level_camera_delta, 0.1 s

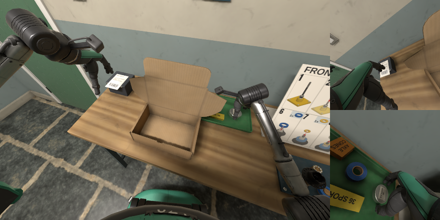R 338 475 362, 14 99 -8, 49 0 87, 66, tips 15 6 124, 24 87 125, 6 88 125, -10 40 66, -21 39 60. L -227 289 366, 0 100 0, -8 0 -100, 96, tips 15 12 123, 23 -106 124, 6 -106 125, -10 -40 67, -22 -39 60. Base. Head 5 45. Camera 507, -1 79 62, 100 1 0

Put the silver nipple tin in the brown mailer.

R500512499500500500500t500500500i500500500m500500500r500500500l499500500 L500500500t500500500i500500500m500500500r500500501l500500500 B500500500 E500500
